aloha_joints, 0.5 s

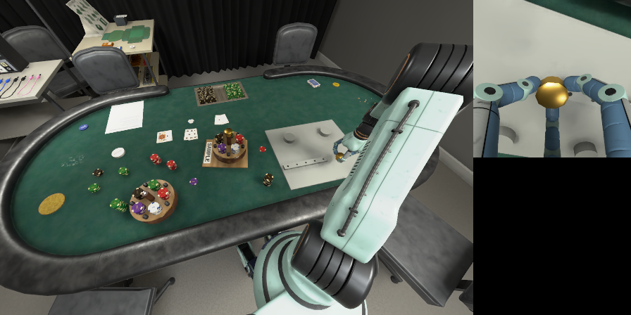R joints 63 39 96 13 41 -136, 215 -475 841, 0 0 -100, 44 90 0, 32, tips 0 -24 146, 21 12 146, -21 13 145. Torso joints 241. Base. Camera 39 179 1477, 51 -25 -83, -44 -90 0
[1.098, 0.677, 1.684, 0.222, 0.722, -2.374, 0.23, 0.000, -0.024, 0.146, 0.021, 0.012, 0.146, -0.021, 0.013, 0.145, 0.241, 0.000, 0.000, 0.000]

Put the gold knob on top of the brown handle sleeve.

[1.023, 0.480, 1.872, 0.215, 0.719, -2.452, 0.12, 0.000, 0.005, 0.130, -0.014, -0.009, 0.120, 0.013, -0.008, 0.120, 0.241, 0.000, 0.000, 0.000]
